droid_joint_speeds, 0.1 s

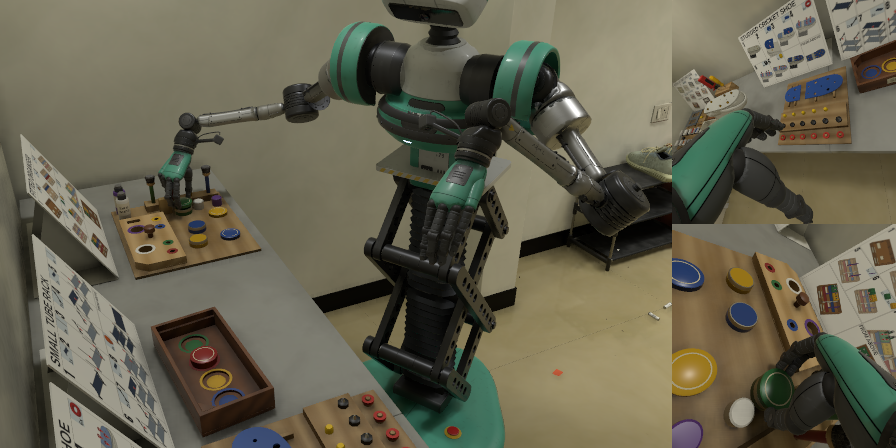R joints -28 49 50 60 91 -70 -79, 215 -700 50, 0 -3 -100, 97 25 -1, 48, tips 14 12 124, 24 74 126, 7 74 126, -10 43 56, -22 42 51. L joints 37 49 -18 128 45 -100 39, 456 229 314, 0 0 -100, -100 0 0, 96, tips 15 12 123, 21 -106 124, 4 -106 125, -13 -107 122, -28 -104 102. Torso joints 308. Base. Camera 1344 621 844, -73 -50 -46, -57 83 -1

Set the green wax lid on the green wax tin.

[0.10, 0.01, -0.09, -0.13, -0.01, 0.03, -0.08, 0.66, 0.000, 0.000, 0.000, 0.000, 0.000, 0.000, 0.000, 0.000, 0.000, 0.000, 0.000, 0.000, 0.000, 0.000, 0.000, 0.00, 0.00, 0.00, 0.00, 0.00, 0.00, 0.00, 0.00, 0.000, 0.000, 0.000, 0.000, 0.000, 0.000, 0.000, 0.000, 0.000, 0.000, 0.000, 0.000, 0.000, 0.000, 0.000, 0.000, 0.000, 0.000, 0.00]
